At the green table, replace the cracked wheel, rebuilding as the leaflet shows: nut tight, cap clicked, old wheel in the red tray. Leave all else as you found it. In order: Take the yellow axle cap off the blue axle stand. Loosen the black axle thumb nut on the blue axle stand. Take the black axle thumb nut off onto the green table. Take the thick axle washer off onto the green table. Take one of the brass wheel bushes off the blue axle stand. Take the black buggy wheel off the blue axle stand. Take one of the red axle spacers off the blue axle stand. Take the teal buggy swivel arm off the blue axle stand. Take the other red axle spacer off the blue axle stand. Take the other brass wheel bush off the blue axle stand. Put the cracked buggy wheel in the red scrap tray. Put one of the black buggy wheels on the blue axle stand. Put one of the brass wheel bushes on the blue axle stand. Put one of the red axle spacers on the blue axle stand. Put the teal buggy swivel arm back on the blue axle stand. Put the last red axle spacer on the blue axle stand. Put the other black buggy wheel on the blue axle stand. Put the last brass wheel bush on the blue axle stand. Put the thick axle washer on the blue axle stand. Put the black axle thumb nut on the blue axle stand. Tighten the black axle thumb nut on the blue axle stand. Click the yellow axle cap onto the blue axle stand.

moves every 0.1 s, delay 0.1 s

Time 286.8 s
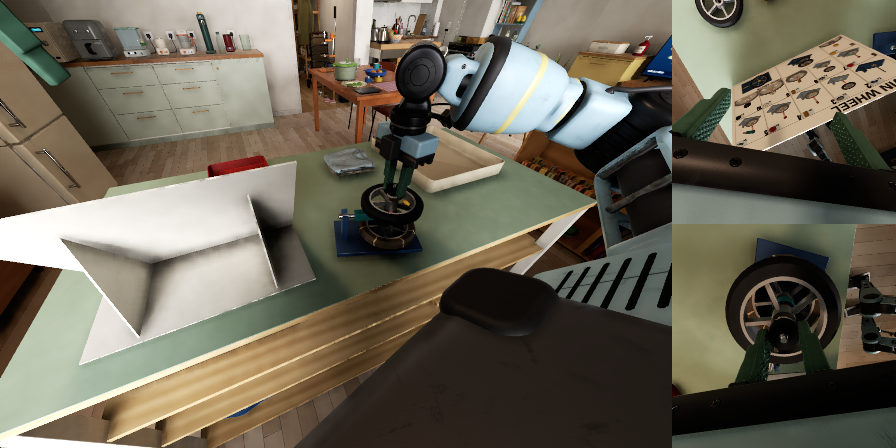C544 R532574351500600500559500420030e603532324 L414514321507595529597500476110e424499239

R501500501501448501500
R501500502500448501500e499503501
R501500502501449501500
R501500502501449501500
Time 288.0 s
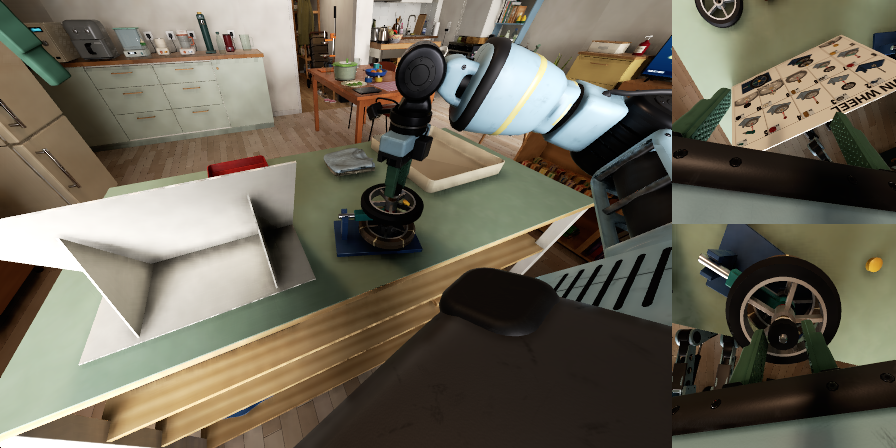C544 R533574351501600500562500578041e602533324 L414514321507596529597500476110e424499239

R500500500500504500500
R500500500500522500500
R500500500500541500500e500500500
R500501500500550500500
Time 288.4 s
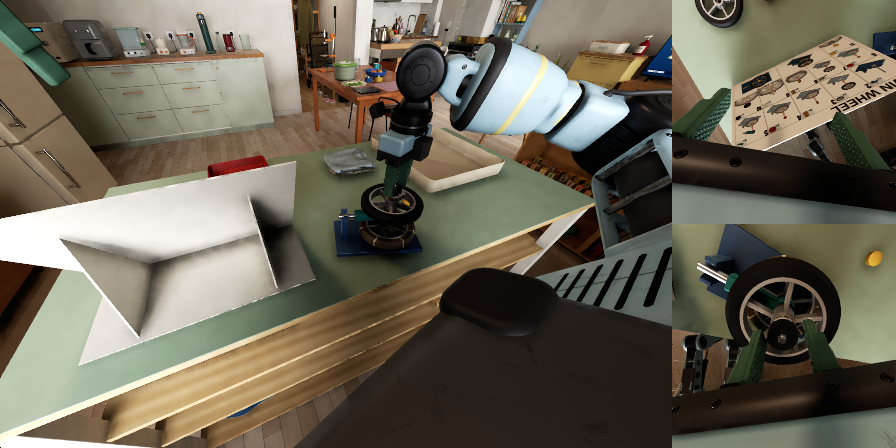C544 R533574351500600500573500569041e603533324 L414514321507596529597500476110e424499239

R500501500499552500500
R500500500499552500500e498500501
R500500500500551499500
R500500500500551499500
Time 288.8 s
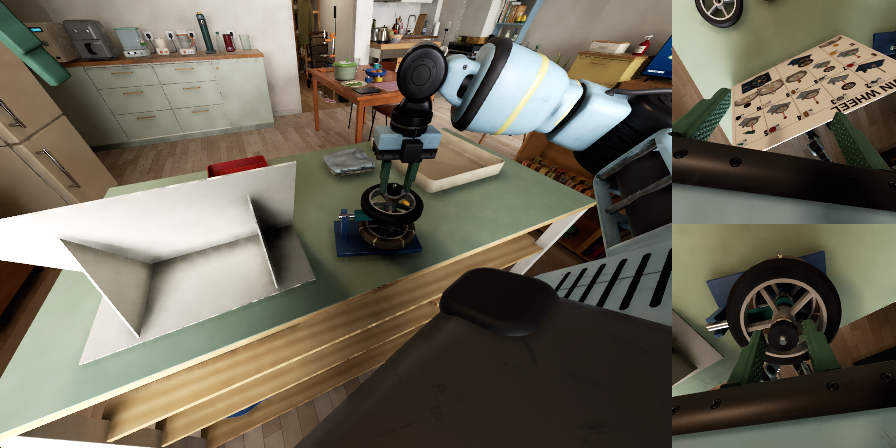C544 R533574351500600500600500498041e603533324 L414514321507596529597500476110e424499239

R500499500500551500500e500500500
R500500500499552500500
R500501500499551500500
R500500500500551500500
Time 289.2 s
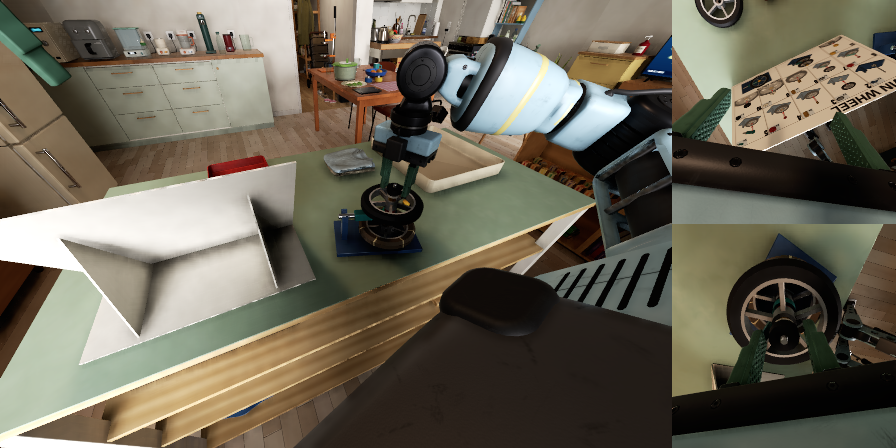C544 R533574351500600500569500428041e603533324 L414514321507596529597500476110e424499239

R500499500500551499500e498500501
R500500500499552499500
R500501500499551500500
R500500500500551500500
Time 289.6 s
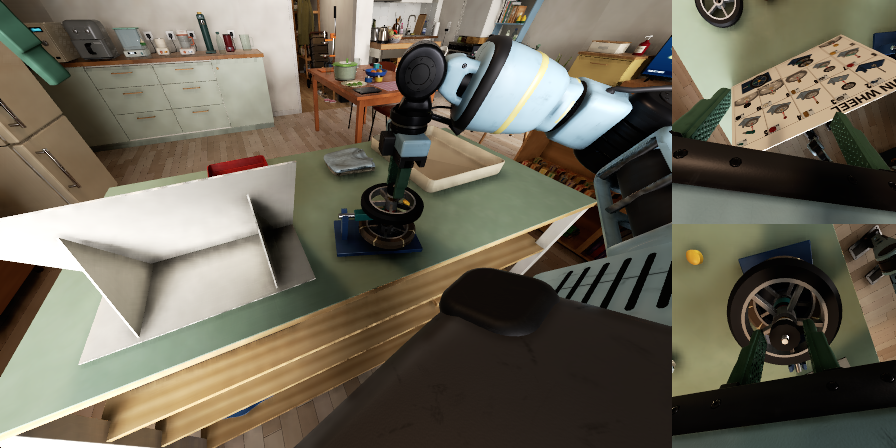C544 R533574351500600500498500400041e603532324 L414514321507596529597500476110e425499239

R500499500500551500500e500500500
R499500500500552500500
R500501500499551500500
R500500500499551500500
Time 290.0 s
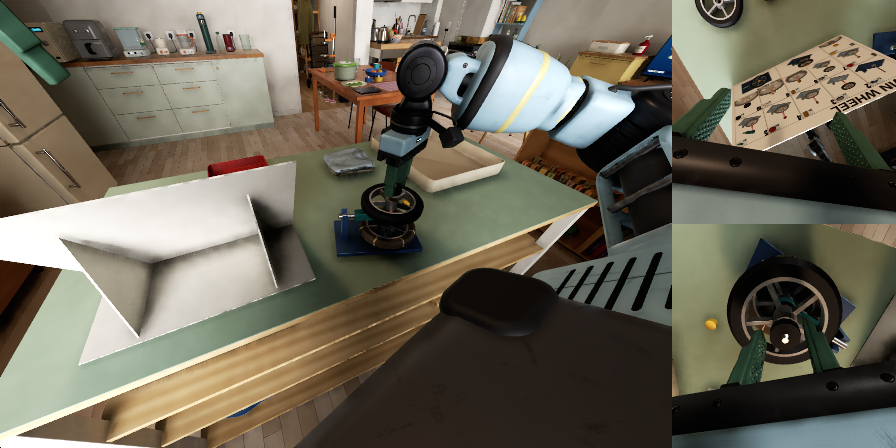C544 R533574351500600500428500430041e603532323 L414514321507596529597500476110e425499239

R500499500500551499500e501501500
R500500500500551499500
R500501500500552500500
R500500500500551500500
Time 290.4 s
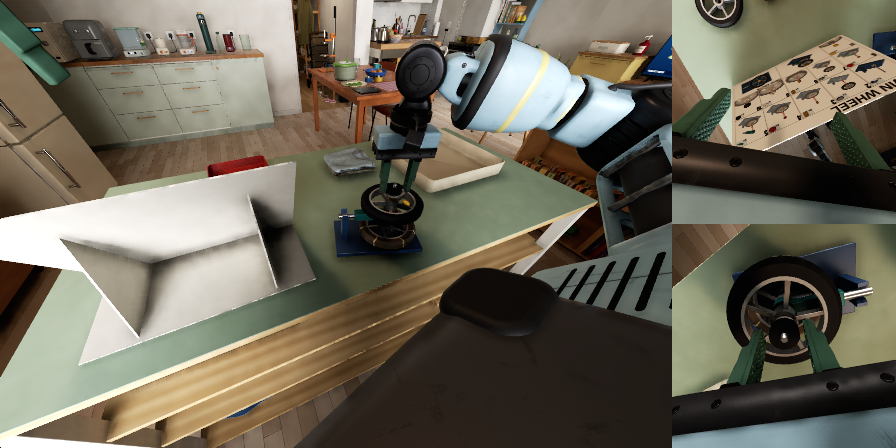C544 R533574351500600500400500502041e603531323 L414514321507596529597500476110e424499239

R500499499499552500500e500500500
R500500500499551500500
R500500500500551500500
R500499500500551500500
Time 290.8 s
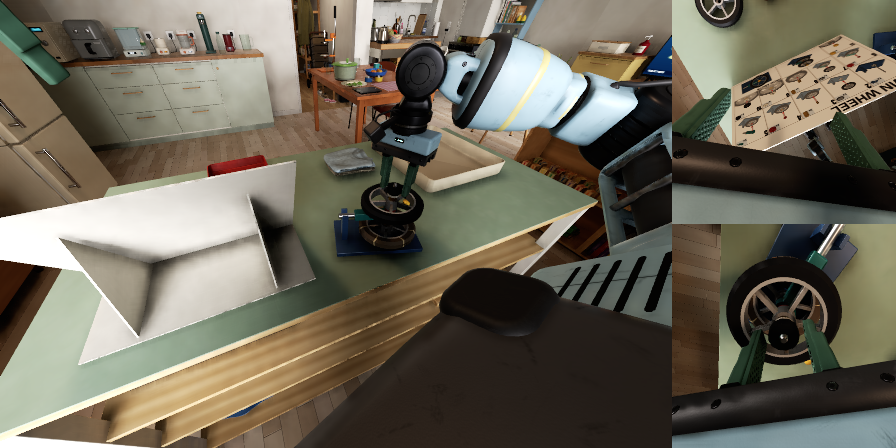C544 R533574351500600499431500572041e603530323 L414514321507596529597500476110e425499239

R500500500500547500500e500500500
R500500500500529500500
R500501500500510500500
hold
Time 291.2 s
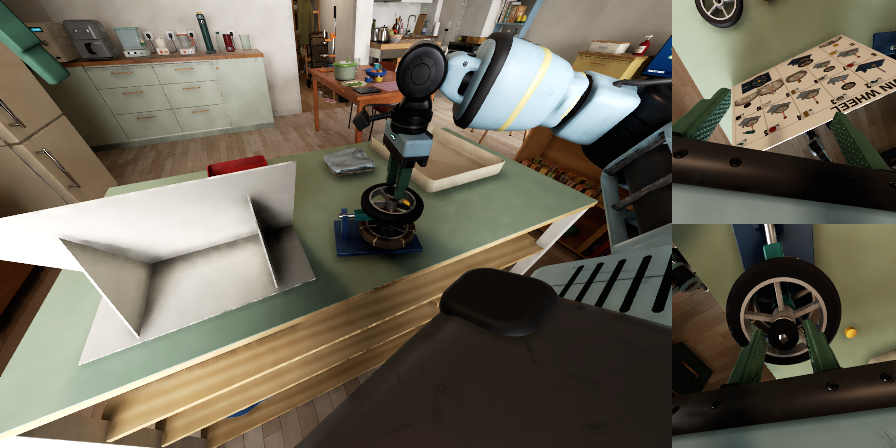C544 R533574351500600500488500599041e603530323 L414514321507595529597500476110e425499239

R500500500500500500460
hold
hold
hold
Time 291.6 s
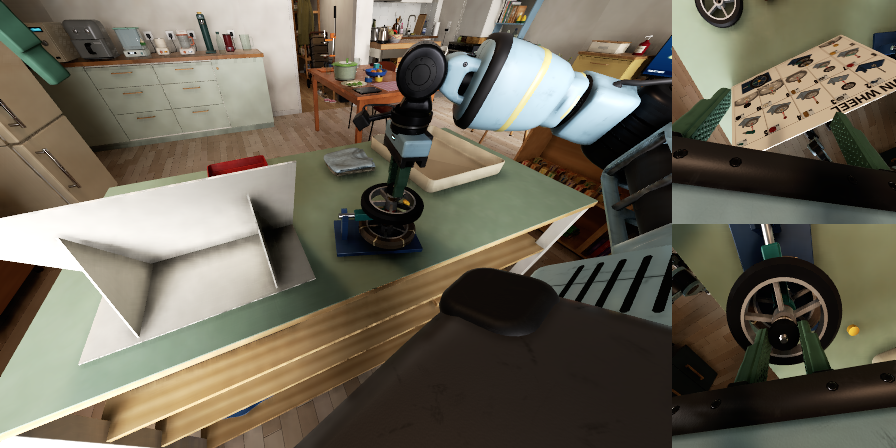C544 R533574351500600500489500599031e603530323 L414514321507596529597500476110e425499239

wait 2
R500498501
R500496501500496500500
R500496501500478500500
R500496501501459500500
R500496501501451500500e499501501
